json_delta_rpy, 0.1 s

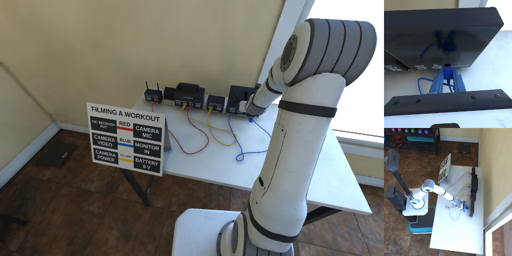R 650 -102 954, 68 -15 -72, -15 -99 7, 19. Base. Camera 2 155 1520, 66 4 -75, 6 -100 0

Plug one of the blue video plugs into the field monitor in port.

{"arm": {"position": {"x": 1.1, "y": 8.4, "z": -1.3}, "rotation": {"roll": 1.2, "pitch": -0.8, "yaw": 0.5}, "grip": 0.00}}
